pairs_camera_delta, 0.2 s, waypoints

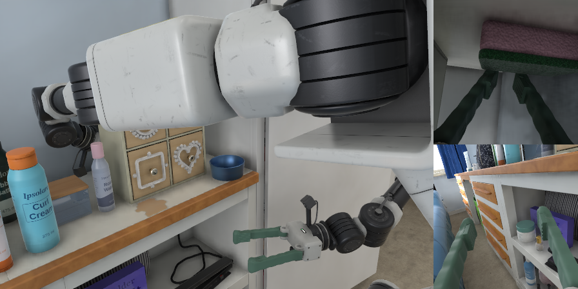R 67 236 745, -97 9 -24, -25 -30 92, 90. L -270 25 1021, 48 26 84, -82 -21 53, 23. Camera 1126, -4 -94 -33

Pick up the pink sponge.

R: position x=+0 y=+0 z=+0 | L: position x=-7 y=+11 z=-5 rotation rx=-1.7 ry=-0.6 rz=+1.8
